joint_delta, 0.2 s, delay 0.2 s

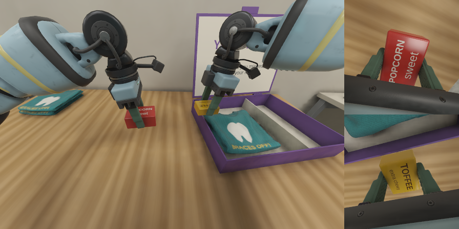R joints 153 24 -103 79 -59 86 133, 577 -97 147, -2 17 -98, -98 -18 -1, 52. L joints 135 32 -74 99 -78 102 -8, 514 114 144, 2 -13 -99, -98 -19 1, 57. Torso joints 254. Base. Head 3 38. Camera 246 4 367, 79 4 -62, 5 -100 0

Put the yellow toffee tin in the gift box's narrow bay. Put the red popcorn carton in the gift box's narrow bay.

R501501500502500500501499 L500500500501500500501498 B506431499
